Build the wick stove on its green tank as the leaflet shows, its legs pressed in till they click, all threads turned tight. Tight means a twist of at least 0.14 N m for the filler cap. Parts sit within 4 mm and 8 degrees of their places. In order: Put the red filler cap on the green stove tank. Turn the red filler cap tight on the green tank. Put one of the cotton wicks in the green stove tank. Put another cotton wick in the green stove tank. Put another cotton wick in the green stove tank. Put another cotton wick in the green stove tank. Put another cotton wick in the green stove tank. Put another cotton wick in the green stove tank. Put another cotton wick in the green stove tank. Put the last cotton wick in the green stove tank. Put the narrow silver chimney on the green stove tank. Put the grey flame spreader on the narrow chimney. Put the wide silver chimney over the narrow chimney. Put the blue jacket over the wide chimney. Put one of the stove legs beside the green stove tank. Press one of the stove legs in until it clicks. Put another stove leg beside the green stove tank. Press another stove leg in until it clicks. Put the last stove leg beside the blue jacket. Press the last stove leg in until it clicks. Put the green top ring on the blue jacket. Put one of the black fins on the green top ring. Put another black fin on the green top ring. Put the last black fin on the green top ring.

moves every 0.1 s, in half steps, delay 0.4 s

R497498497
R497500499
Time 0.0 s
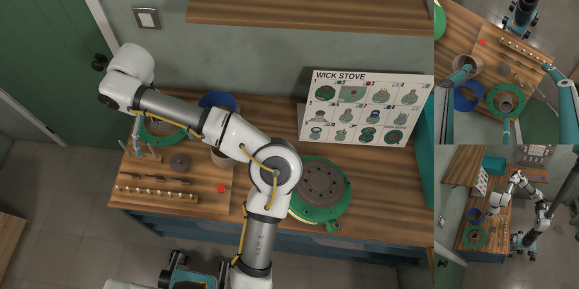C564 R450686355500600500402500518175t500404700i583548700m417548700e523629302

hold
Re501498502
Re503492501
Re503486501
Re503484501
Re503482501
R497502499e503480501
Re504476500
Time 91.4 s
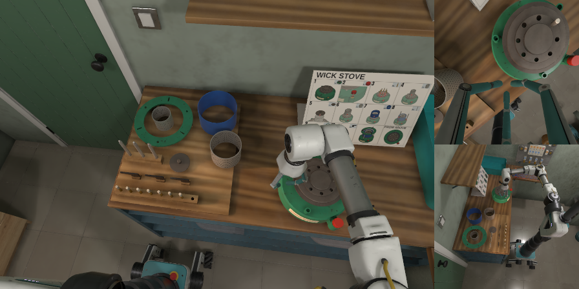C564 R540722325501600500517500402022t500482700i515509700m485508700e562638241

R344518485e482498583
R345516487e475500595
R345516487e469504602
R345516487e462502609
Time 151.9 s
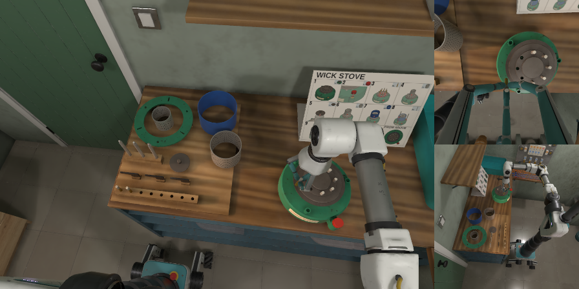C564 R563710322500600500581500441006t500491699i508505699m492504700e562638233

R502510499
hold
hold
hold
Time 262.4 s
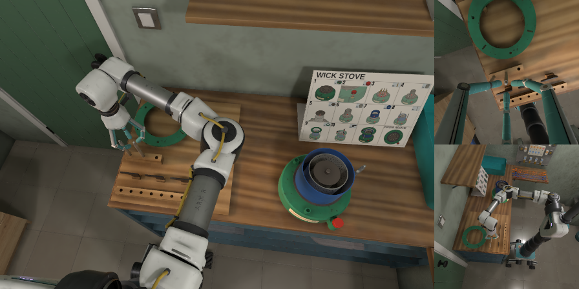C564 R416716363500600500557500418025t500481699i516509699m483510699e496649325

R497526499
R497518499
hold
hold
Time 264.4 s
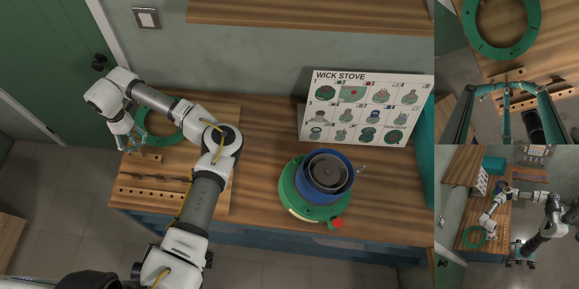C564 R416724363500600500557500418007t500491700i509505700m491505700e496653324

R497474497
R497450497
R497426499
R499416498
R501420497499502498500
R505428496500506500500
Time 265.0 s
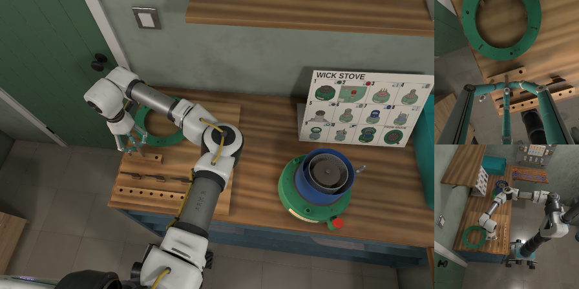C564 R416723363500600500557500418007t500491700i509505699m491505699e496652324

R521438488500514500500
R542446481500522500500
R572454470499532498500
R594460460499540498500
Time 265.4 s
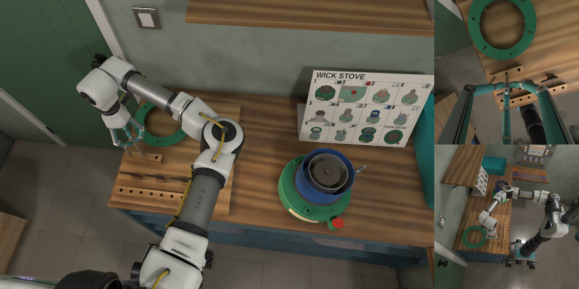C564 R417712363500600500556500417007t500491700i509505699m491505699e496646325

R613466454500548500500
R624472449500550500500
R628476449500552500500
R629480446497552499500
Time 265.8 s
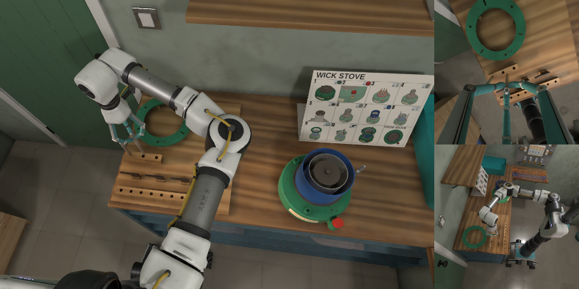C564 R423704361500600500546500411007t500491700i509505699m491505699e505643322

R629484446497554499500
R629488446497554499500
R629490446499554498500
R631490445499552498500
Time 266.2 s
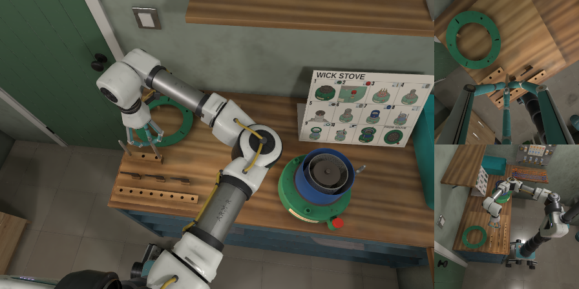C564 R442700353499600501522501402007t500491700i509505699m491505699e522642312

R631492445499552498500
R631492445499552498500
R630494448499552498500
R629496446499552498500
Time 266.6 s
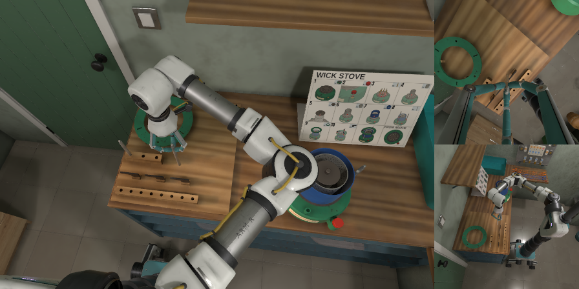C564 R462698345500600500494500400007t500491700i509505699m491505699e538642297

R629496446500552500500
R631496445500554500500
R631498445500554500500
R632498447499554498500
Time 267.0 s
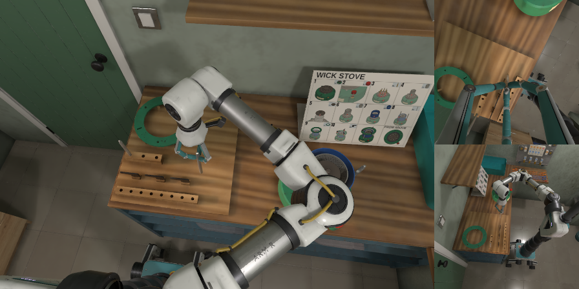C564 R482698337500600500467500406007t500491700i509505699m491505699e550642279

R632500447499552498500
R632500447499552498500
R632500447499552498500
R631500445499552498500
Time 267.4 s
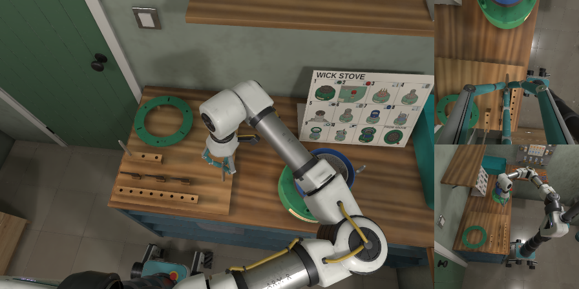C564 R503698329499600500442500419007t500491700i509505699m491505699e559640259

R629498446499554498500
R629494446499554498500
R630494448500554500500e499486400
R630492448502552499500e497488409
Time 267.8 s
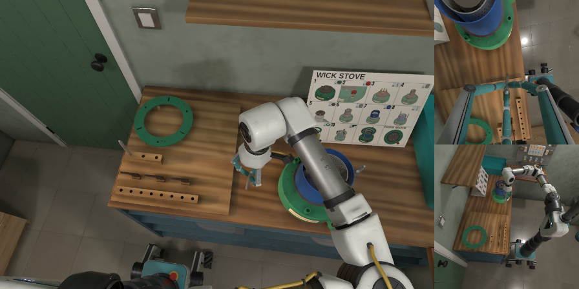C564 R523698321500600500422500438007t500491700i509505699m491505699e562638240

R628492449502550499500e493490422
R620492450501548497500e494494433
R601494457499540498500
R578496465499532498500
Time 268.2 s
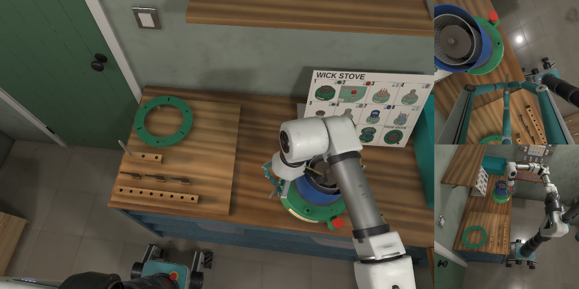C564 R543698313500600500408500462007t500491700i509505699m491505699e562636225

R549504478499522498500
R523510488
R506512495
R499510498
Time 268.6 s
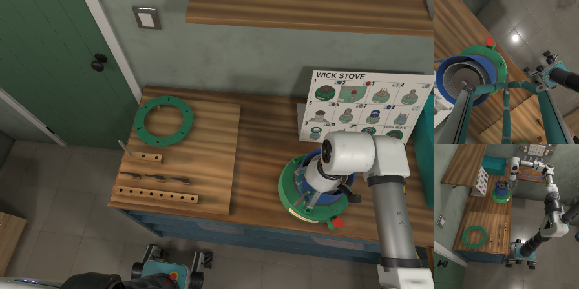C564 R561697306500600500401500485007t500491700i509505699m491505699e560635217

R497506499
hold
hold
hold
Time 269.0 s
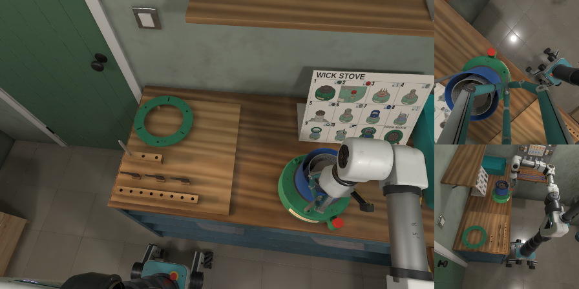C564 R566699304500600500400500492007t500491700i509505699m491505699e560635215

R497498497501500502500
hold
hold
hold
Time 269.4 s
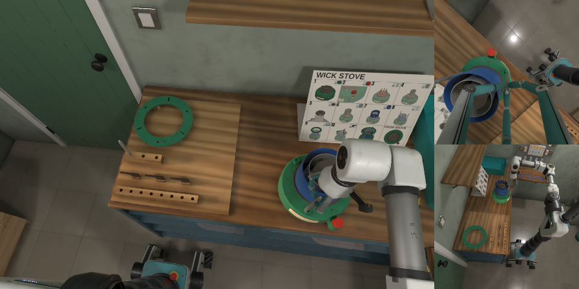C564 R566700304501600500400501492007t500491700i509505699m491505699e560635215

R506500499
R514504502
R517510503
R514514502
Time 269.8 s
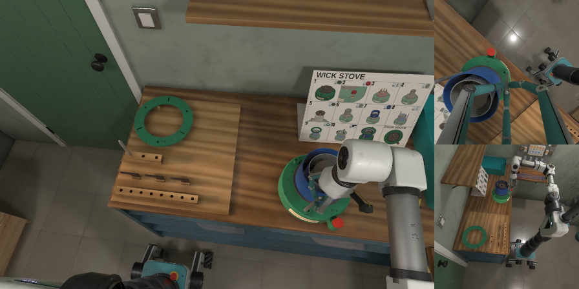C564 R566700304500600500400500493007t500491700i509505699m491505699e560635215

R507516501
R503516501
R500518500
R497518499
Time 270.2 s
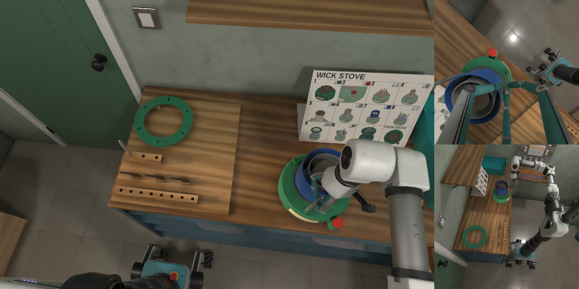C564 R568702304500600500400500492007t500491700i509505699m491505699e560635216

R493518499
R490516498
R490516498
R492516497
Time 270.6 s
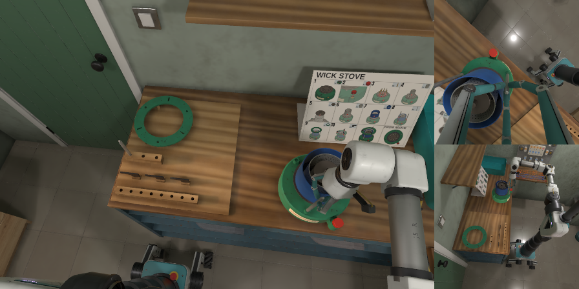C564 R569705305500600500400500492007t500491700i509505699m491505699e560635216

R495512498
hold
hold
hold
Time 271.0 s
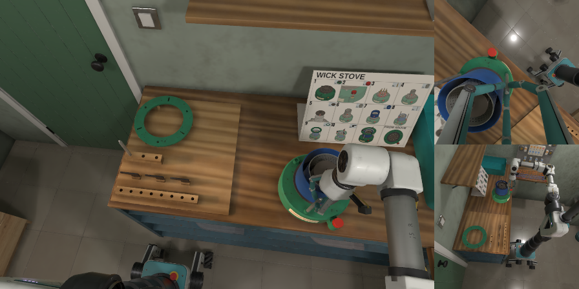C564 R568708305500600500400500492007t500491700i509505699m491505699e560635216

hold
Rt500501500i499500500m501500500
Rt500499500i500500501m500500501
Ri501500500m499500500
Rt500499499i501500499m499500499
Rt500498500i501501499m499501499
Rt500497500i502501500m498501500
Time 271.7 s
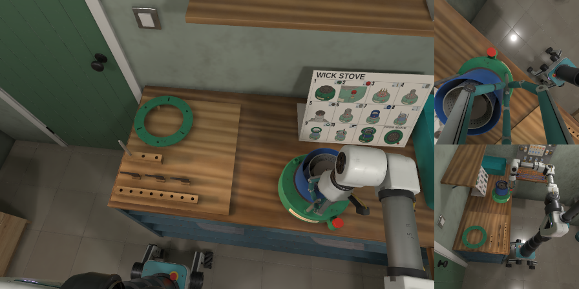C564 R568709305500600500400500492010t500490700i510506700m490506700e560635216

Rt500495500i504502500m496502500
Ri503502500m497501500
hold
hold
hold
